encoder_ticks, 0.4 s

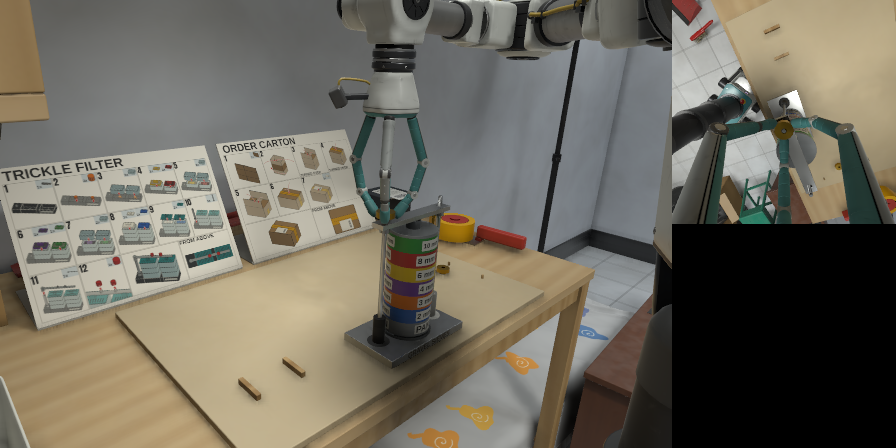R joints 79 71 -78 127 -92 93 -44, 347 -250 1074, -1 0 -100, 15 -99 0, 24, tips 0 -19 199, 17 9 199, -15 9 199. Torso joints 484. Base. Camera 204 441 1301, 29 -90 -33, -95 -31 2
2942,2859,1159,3492,998,3108,1552,24,0,-19,199,17,9,199,-15,9,199,484,0,0,2048

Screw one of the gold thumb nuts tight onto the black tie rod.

2957,2863,1142,3491,1001,3099,2205,9,0,-8,196,2,4,194,0,-1,193,482,0,0,2048
